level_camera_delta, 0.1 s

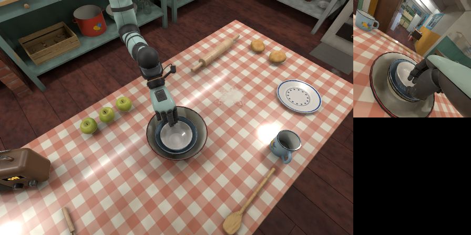R -23 624 380, 9 98 -20, 39 -22 -89, 15, tips 15 32 124, 22 62 125, 5 62 125, -11 41 64, -27 38 58. Base. Camera 717, 0 85 53, 100 0 0

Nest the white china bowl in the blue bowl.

R499480502486500494506t500497500i500504500m500503500r500500501l500499502
